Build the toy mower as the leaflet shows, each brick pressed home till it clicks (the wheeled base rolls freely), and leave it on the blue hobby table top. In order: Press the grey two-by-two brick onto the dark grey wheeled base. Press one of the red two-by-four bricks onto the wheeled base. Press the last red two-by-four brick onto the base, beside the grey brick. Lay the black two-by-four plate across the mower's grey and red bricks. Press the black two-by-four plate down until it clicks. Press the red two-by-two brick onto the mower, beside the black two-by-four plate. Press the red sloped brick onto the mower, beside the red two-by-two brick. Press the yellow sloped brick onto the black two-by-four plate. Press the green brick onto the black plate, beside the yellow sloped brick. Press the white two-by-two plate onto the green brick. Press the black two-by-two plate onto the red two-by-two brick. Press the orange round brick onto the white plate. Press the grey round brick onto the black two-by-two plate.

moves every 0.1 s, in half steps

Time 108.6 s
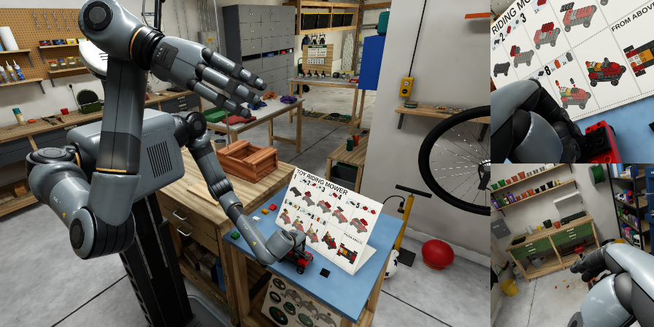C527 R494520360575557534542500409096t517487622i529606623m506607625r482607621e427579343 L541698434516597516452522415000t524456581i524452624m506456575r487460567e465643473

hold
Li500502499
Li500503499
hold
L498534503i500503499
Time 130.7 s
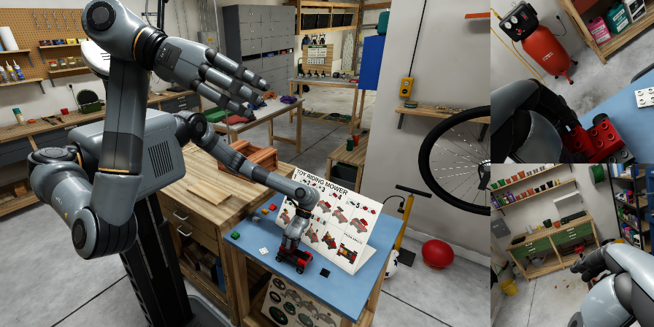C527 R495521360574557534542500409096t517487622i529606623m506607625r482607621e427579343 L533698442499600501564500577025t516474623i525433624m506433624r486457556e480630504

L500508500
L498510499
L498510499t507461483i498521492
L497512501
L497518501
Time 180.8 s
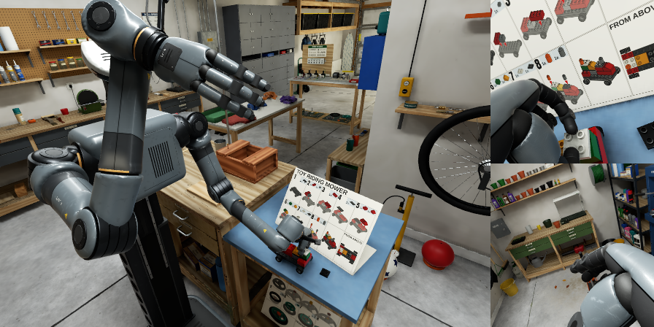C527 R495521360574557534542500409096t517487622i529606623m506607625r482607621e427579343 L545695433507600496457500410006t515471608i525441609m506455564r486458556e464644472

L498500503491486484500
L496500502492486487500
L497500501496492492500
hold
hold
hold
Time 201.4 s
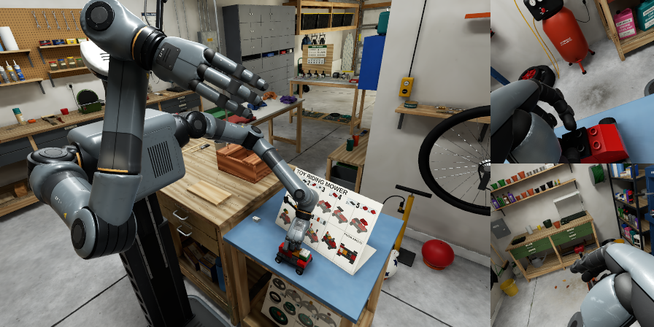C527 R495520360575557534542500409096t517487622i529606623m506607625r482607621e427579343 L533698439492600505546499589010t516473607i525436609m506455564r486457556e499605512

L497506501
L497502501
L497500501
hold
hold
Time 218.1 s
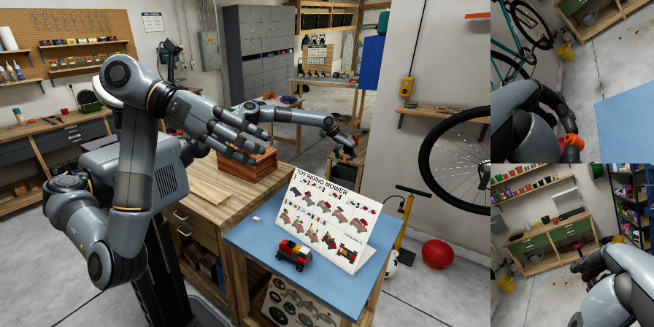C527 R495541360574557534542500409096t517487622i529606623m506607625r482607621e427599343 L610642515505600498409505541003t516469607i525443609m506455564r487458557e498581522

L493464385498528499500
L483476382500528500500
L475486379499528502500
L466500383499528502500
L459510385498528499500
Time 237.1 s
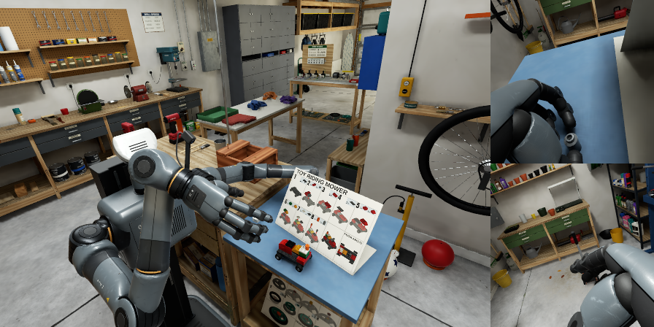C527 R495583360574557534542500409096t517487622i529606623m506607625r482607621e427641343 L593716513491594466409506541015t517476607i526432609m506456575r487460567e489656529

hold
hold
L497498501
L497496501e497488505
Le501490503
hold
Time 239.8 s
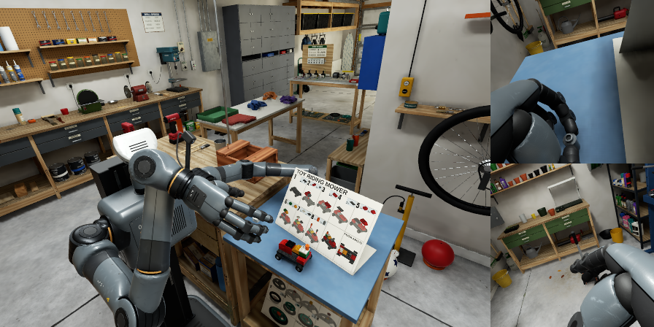C527 R495583360574557534542500409096t517487622i529606623m506607625r482607621e427641343 L591714513491594466409506541003t516469607i525443609m506456567r487460559e487653532

L427448533500508500500
L404456542500514500500
L395466545499516502500t503492497m500499498r500499499
L393470544499518502500
L390476542499520502500e411514529
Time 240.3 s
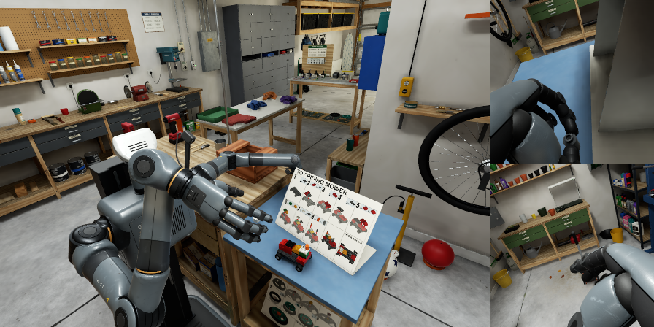C527 R495583360574557534542500409096t517487622i529606623m506607625r482607621e427641343 L567702524488594468414506551003t516469607i525443609m506455564r487458557e465648546

L388478538499522502500e413548514
L386480534499522502500e417564502
L386480527498522503500e421562492
L384482518499524504500e425558486
L382480507501524503500e427550482
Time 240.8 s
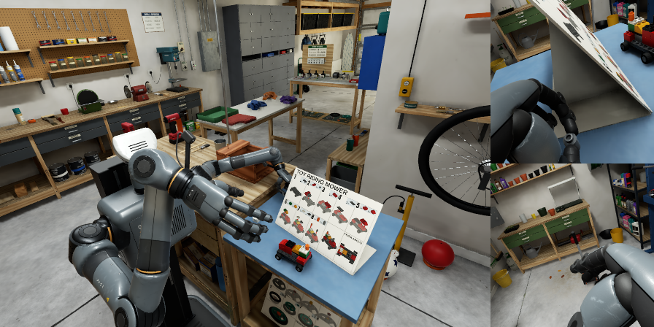C527 R495583360574557534542500409096t517487622i529606623m506607625r482607621e427641343 L536697533482594472425505566003t516469607i525443609m506455563r487458557e442661546

L384480489499524502500e429548476
L388478470498526503500e430530479
L400478445498526503500
L416478424499526504500
L440480404501526503500
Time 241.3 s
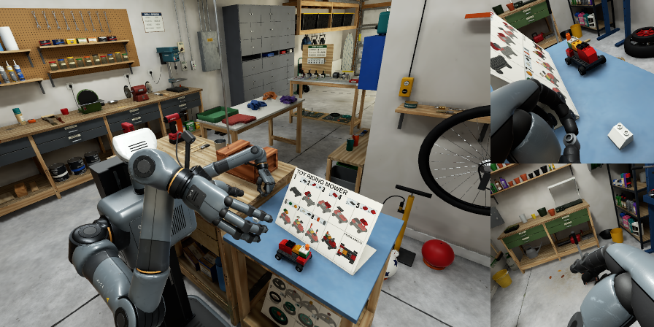C527 R495583360574557534542500409096t517487622i529606623m506607625r482607621e427641343 L508691523476594477441504581003t516469607i525443609m506455563r487458557e424667541

L462484388499526502500
L488488378496524502500
L508490377498524503500
L525494381499522502500
L535496384498522499500
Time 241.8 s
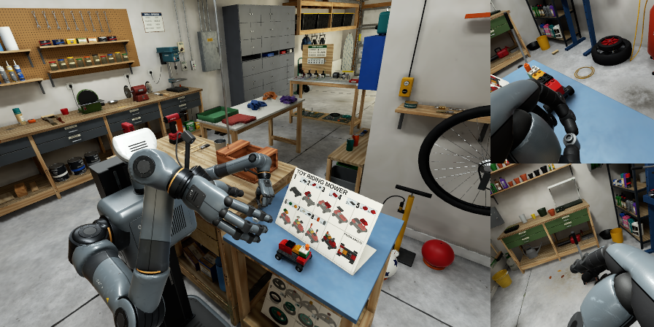C527 R495583360574557534542500409096t517487622i529606623m506607625r482607621e427641343 L505687492470594484461503592003t516469607i525443609m506455563r487458557e430669542

L544498385498522499500e604498507
L550500387500520500500e615490501
L553502389500518500500e620488490
L557504391498518499500e623488479
L560510393498516499500e621484468
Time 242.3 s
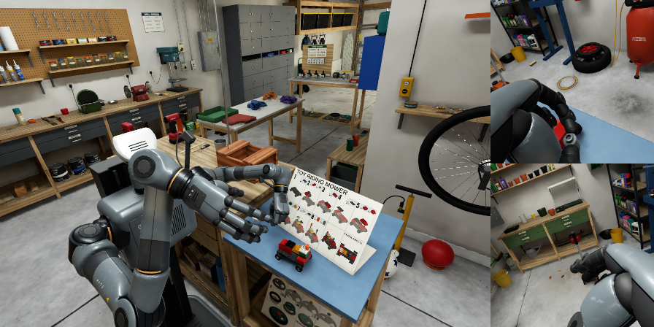C527 R495583360574557534542500409096t517487622i529606623m506607625r482607621e427641343 L518687463467594490479503598003t516469607i525443609m506455563r487458557e461666541

L561514399498514499500e612482460
L554524413498510499500
L542530434499506497500
L523520465
L509508490
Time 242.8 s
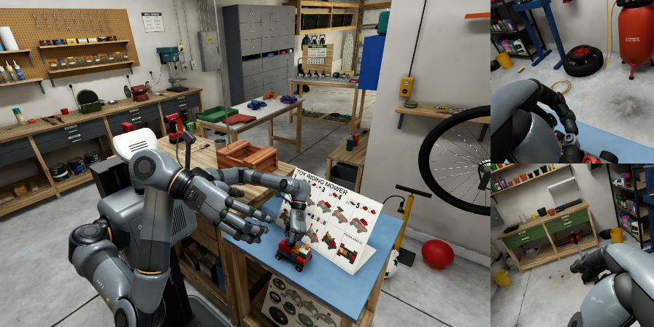C527 R495583360574557534542500409096t517487622i529606623m506607625r482607621e427641343 L530693443466594494488502599003t516469607i525443609m506455563r487458557e482663532

hold
hold
L501504503497500498500
L499508504
L499508504497500498500
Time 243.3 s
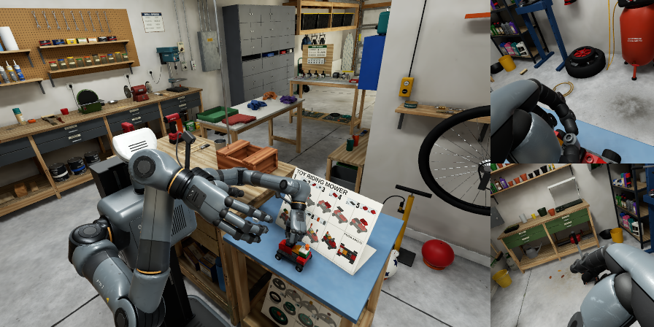C527 R495583360574557534542500409096t517487622i529606623m506607625r482607621e427641343 L530694444467594492488504599003t516469607i525443609m506455563r487458557e481664532

L499504502
L500502500
hold
hold
hold
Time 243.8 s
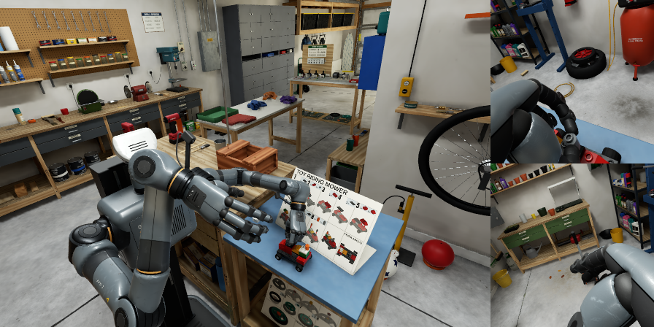C527 R495583360574557534542500409096t517487622i529606623m506607625r482607621e427641343 L530694444468594491488505599003t516469607i525443609m506455563r487458557e480665532

L498506499502500501500
L498510499
L500508500
hold
hold
hold
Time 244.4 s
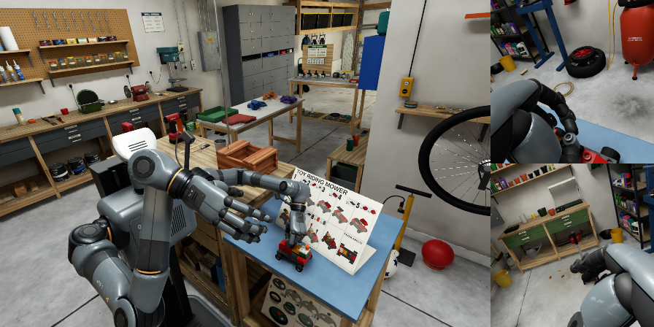C527 R495583360574557534542500409096t517487622i529606623m506607625r482607621e427641343 L530695444468594492488504599003t517469607i525443609m506455563r487458557e481665532

hold
hold
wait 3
L499510502
L499512502
L499516502
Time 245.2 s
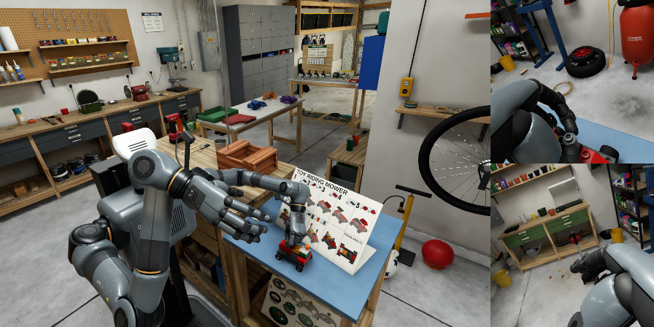C527 R495583360574557534542500409096t517487622i529606623m506607625r482607621e427641343 L530696444468594492488504599003t517469607i525443609m506455563r487458557e480665532

L500512500
hold
hold
hold
L500504500t503493499i499508496r500499499
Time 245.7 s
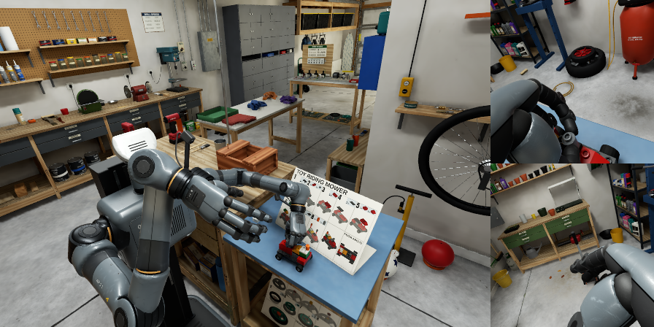C527 R495583360574557534542500409096t517487622i529606623m506607625r482607621e427641343 L530697444468594492488505599004t517469606i525443609m506455563r487458557e480665532

L499502502t503494499i500507496
L500500500t503495499i500506496
Lt502496499
Li500505497
hold
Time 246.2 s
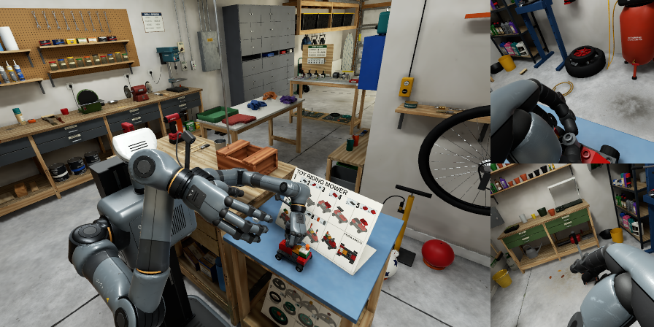C527 R495583360574557534542500409096t517487622i529606623m506607625r482607621e427641343 L530696444468594492488504599004t518470607i525443609m506455563r486457556e481665532

Lt502496500
Lt501498500i500502499
Lt500499500i500501500
Lt500501500i500499500
Lt500502500i500498500
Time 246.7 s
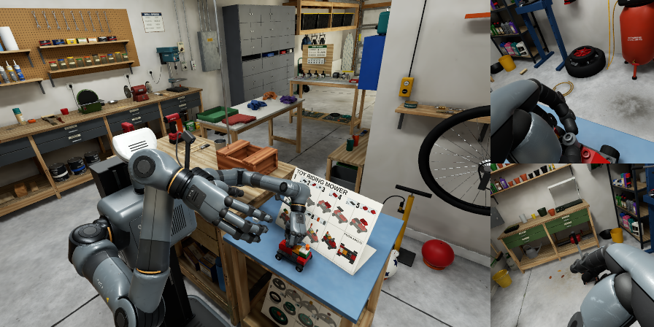C527 R495583360574557534542500409096t517487622i529606623m506607625r482607621e427641343 L530696444468594492488504599005t517471607i525442609m506455563r486457556e481665532

Lt500503500i500498500
Lt500503500i500497500
Lt500507501i501490500m500501504r500501503
Lt500507500i501489500m500501507r500501505
Lt500504500m500502507r500501505
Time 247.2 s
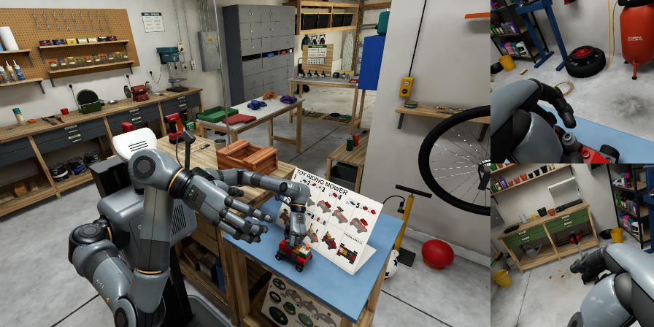C527 R495583360574557534542500409096t517487622i529606623m506607625r482607621e427641343 L530697444468594492488504599019t517479608i526431609m506456569r487458560e480665532

Lm500500506r500501506
L501484503501500498500m500500505r500501505
L503450507501502496500i500499500r500501504
L506424516498508484500
L511416534499514466500
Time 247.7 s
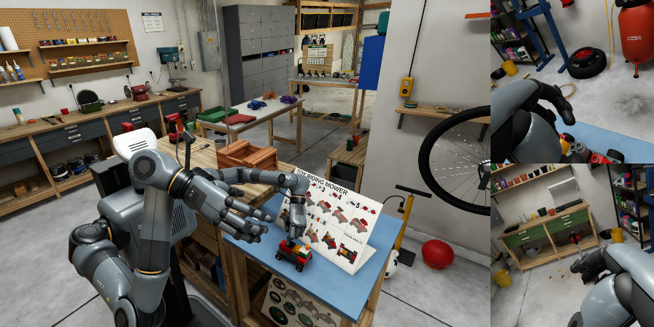C527 R495583360574557534542500409096t517487622i529606623m506607625r482607621e427641343 L531685446476597493492506600020t517479608i526429609m506457574r487460566e481663533

L518424548500520454500
L521434555498522450500
L522444556494524448500
L521450555493522447500
L521450555491522448500
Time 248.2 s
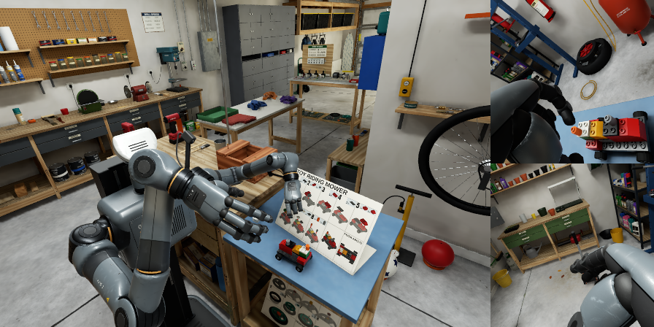C527 R495583360574557534542500409096t517487622i529606623m506607625r482607621e427641343 L538669461522597488515509598020t517479608i526429609m506457575r487460566e473666536

L522450561489522452500
L524450562487522455500
L526452561488518461500e486520495
L522464546492512473500
L512482522497506486500
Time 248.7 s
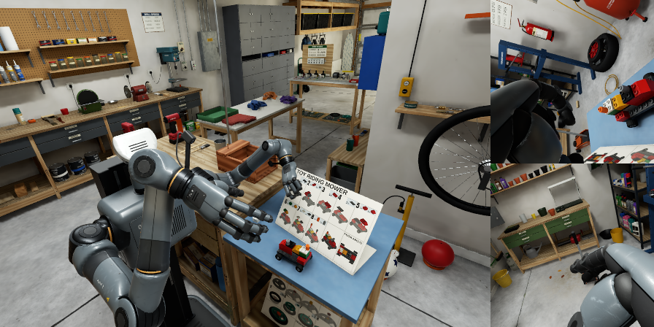C527 R495583361574557534542500409096t517487622i529606623m506607625r482607621e427641343 L545657475551582473533510594020t517479608i526429609m506457575r487460566e468673535

hold
hold
hold
hold
hold
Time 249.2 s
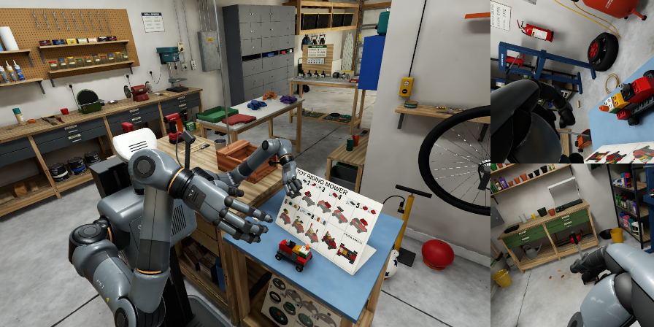C527 R495583360574557534542500409096t517487622i529606623m506607625r482607621e427641343 L545657475551582474534509594020t517479608i526429609m506457575r487460566e468673535

hold
L500500500
hold
hold
hold
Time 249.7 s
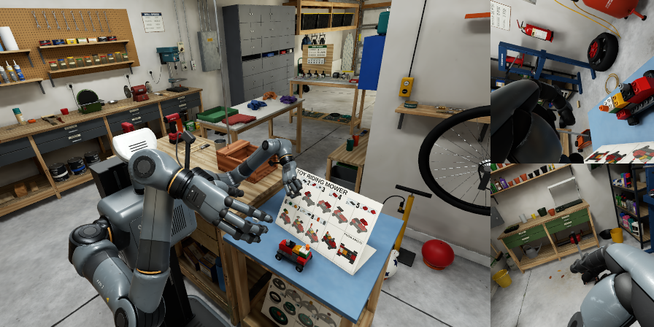C527 R495583360574557534542500409096t517487622i529606623m506607625r482607621e427641343 L545657475551582474534509594020t517479608i526429609m506457575r487460566e468673535

done
